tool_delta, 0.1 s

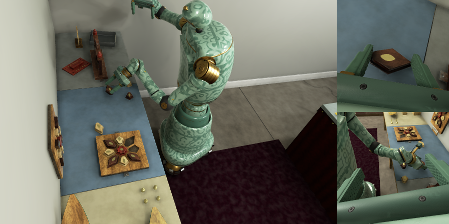R -41 773 1478, 13 40 -91, -94 -23 -24, 110. L -200 1098 1161, -70 59 -39, -49 -1 87, 69. Base. Camera 1161, 10 73 67, 99 -14 0

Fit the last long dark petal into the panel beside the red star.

R500500500 L512450498488500510490 B500500500
